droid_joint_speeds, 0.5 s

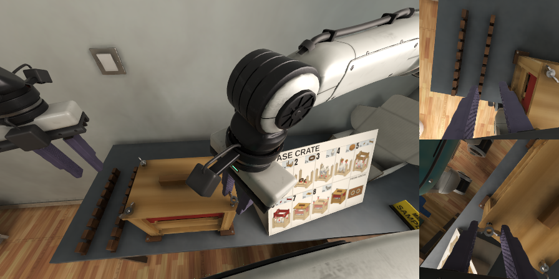R joints 113 33 -91 136 111 -84 -11, 259 -98 257, 0 0 -100, 93 38 0, 38. L joints 114 55 -99 114 -73 94 -111, 400 240 278, 0 0 -100, 19 -98 0, 34. Torso joints 390. Base. Head -12 46. Camera 149 -17 580, 68 -15 -72, -21 -98 0

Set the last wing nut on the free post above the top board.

[0.06, -0.01, -0.10, 0.01, -0.01, 0.09, 0.51, 1.00, 0.00, 0.00, 0.00, 0.00, 0.00, 0.00, 0.00, 0.73, -0.002, 0.000, 0.000, 0.000, 0.00, 0.00]
